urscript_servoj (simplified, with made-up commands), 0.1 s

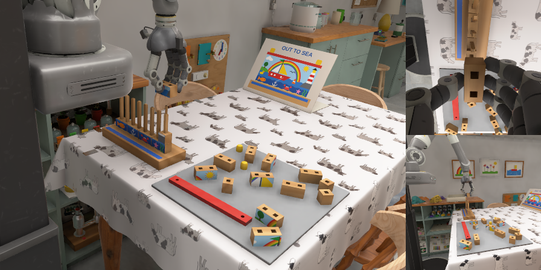R joints -31 27 -10 128 2 27 7, 452 150 265, 4 -1 -100, 100 1 4, 25, tips 0 -24 175, 30 24 178, 0 24 178, -30 25 178. Torso joints 936. Base. Camera -275 -646 612, 68 59 -43, 68 -73 8
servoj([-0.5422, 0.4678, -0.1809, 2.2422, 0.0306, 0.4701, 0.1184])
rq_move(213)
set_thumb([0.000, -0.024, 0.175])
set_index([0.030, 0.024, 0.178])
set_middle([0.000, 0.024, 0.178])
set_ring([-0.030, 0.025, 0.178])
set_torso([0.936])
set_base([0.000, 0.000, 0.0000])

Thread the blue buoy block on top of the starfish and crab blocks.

servoj([-0.6028, 0.5124, -0.1651, 2.1961, 0.0523, 0.4687, 0.1867])
rq_move(239)
set_thumb([0.000, -0.012, 0.171])
set_index([0.030, 0.018, 0.176])
set_middle([0.000, 0.016, 0.175])
set_ring([-0.030, 0.019, 0.176])
